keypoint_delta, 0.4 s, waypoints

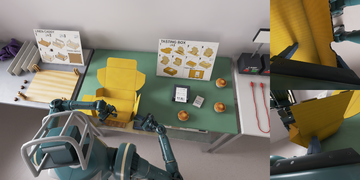R -99 1165 464, -79 18 59, 60 0 80, 0. L -302 1209 478, 4 100 4, -65 5 -76, 110. Base. Camera 1220, -8 86 50, 100 9 0

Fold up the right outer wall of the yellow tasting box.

R517486570470537421508536508 L502510502494493495490506488 B500500500
